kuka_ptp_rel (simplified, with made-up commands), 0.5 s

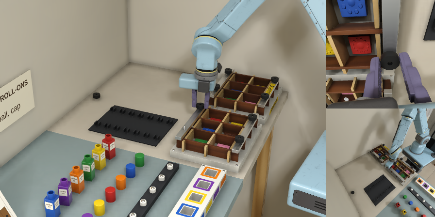R joints 12 33 26 115 -34 43 -90, 510 62 82, 0 0 -100, 95 31 0, 25. Torso joints 455. Camera -123 1366 855, 45 -75 -48, -86 -52 1

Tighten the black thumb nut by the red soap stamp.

PTP_REL {A1 -13.69, A2 -1.51, A3 -16.10, A4 -0.91, A5 14.48, A6 -1.90, A7 52.38}
GRIP(0.0)
